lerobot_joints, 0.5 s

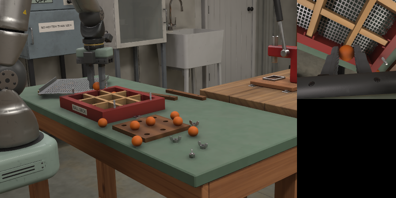R joints 6 12 32 127 -10 43 2, 387 150 98, 0 0 -100, 52 -86 0, 26. Torso joints 506. Base. Camera -275 -1005 369, 58 78 -24, 79 -61 -5
{"j1.pos": 5.5, "j2.pos": 12.5, "j3.pos": 31.9, "j4.pos": 127.0, "j5.pos": -9.9, "j6.pos": 42.7, "j7.pos": 2.0, "grip.pos": 24, "t1.pos": 505.7, "forward.pos": 0.0, "left.pos": 0.0, "turn_left.pos": 0.0}

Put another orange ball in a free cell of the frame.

{"j1.pos": 5.6, "j2.pos": 12.5, "j3.pos": 31.9, "j4.pos": 126.9, "j5.pos": -9.9, "j6.pos": 42.8, "j7.pos": 1.8, "grip.pos": 16, "t1.pos": 505.7, "forward.pos": 1.0, "left.pos": 108.8, "turn_left.pos": 0.0}
